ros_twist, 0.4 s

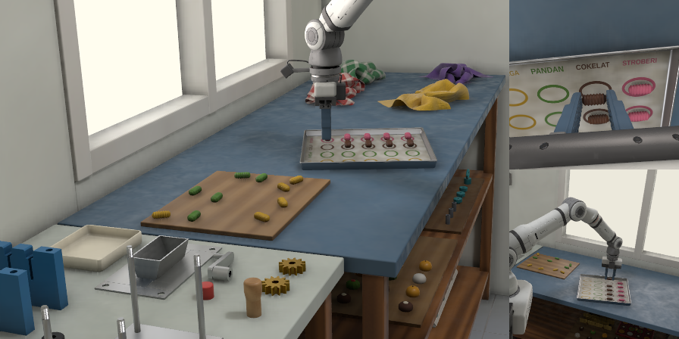R 459 -538 40, 0 1 -100, -10 -99 -1, 31. Base. Camera 609 1238 490, 1 -96 -29, -100 0 -5

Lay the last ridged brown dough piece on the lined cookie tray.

twist: {linear: {x: -0.001, y: -0.003, z: -0.002}, angular: {x: 0.00, y: 0.00, z: 0.01}}
gripper: {position: 0.031}
cmd_vel: {linear: {x: 0.000, y: 0.000}, angular: {z: 0.000}}
